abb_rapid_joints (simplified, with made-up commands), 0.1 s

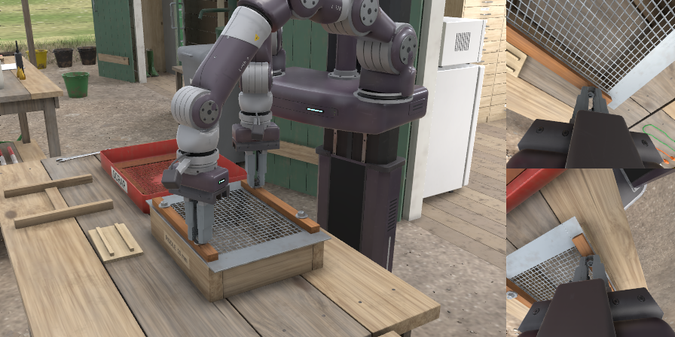R joints -42 22 40 99 0 18 165, 316 43 105, 1 1 -100, -85 53 0, 12. L joints -4 58 6 72 0 43 -164, 571 158 105, 1 0 -100, -21 98 -1, 12. Torso joints 819. Base. Camera 1098 819 532, -66 -67 -34, -71 71 0
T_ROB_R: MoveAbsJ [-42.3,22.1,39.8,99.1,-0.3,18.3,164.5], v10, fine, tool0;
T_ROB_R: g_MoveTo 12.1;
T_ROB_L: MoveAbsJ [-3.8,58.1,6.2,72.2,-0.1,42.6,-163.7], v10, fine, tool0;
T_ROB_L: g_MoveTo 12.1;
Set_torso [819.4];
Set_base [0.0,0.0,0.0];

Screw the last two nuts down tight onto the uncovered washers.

T_ROB_R: MoveAbsJ [-42.3,22.3,39.7,98.9,-0.3,18.4,164.5], v10, fine, tool0;
T_ROB_R: g_MoveTo 27.1;
T_ROB_L: MoveAbsJ [-3.8,58.2,6.3,72.3,0.0,42.4,-163.9], v20, fine, tool0;
T_ROB_L: g_MoveTo 27.1;
Set_base [-0.1,0.0,0.0];
